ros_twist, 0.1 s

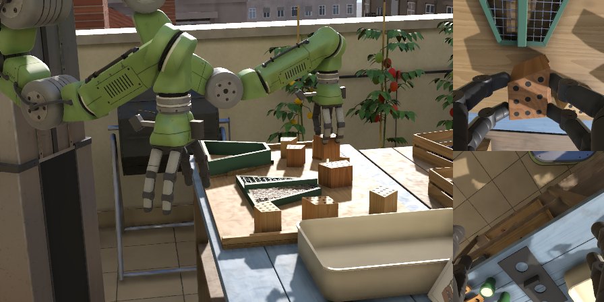R 396 -230 230, 0 0 -100, 0 100 0, 126, tips 18 -74 147, 18 74 147, -18 74 147, -18 -74 147. L 460 499 158, 1 1 -100, -59 81 0, 35, tips 18 25 146, 18 -26 146, -18 -26 146, -18 25 146. Base. Camera 950 -1197 613, -41 87 -27, 91 42 -3

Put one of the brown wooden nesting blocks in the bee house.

right_twist: {linear: {x: 0.000, y: 0.000, z: 0.000}, angular: {x: 0.00, y: 0.00, z: 0.00}}
right_gripper: {position: 0.126}
right_thumb: {thumb_x: 0.000, thumb_y: 0.000, thumb_z: 0.000}
right_index: {index_x: 0.000, index_y: 0.000, index_z: 0.000}
right_middle: {middle_x: 0.000, middle_y: 0.000, middle_z: 0.000}
right_ring: {ring_x: 0.000, ring_y: 0.000, ring_z: 0.000}
left_twist: {linear: {x: -0.255, y: 0.099, z: -0.002}, angular: {x: -0.02, y: 0.02, z: 1.32}}
left_gripper: {position: 0.021}
left_thumb: {thumb_x: 0.000, thumb_y: 0.000, thumb_z: 0.000}
left_index: {index_x: 0.000, index_y: 0.000, index_z: 0.000}
left_middle: {middle_x: 0.000, middle_y: 0.000, middle_z: 0.000}
left_ring: {ring_x: 0.000, ring_y: 0.000, ring_z: 0.000}
cmd_vel: {linear: {x: 0.000, y: 0.000}, angular: {z: 0.00}}
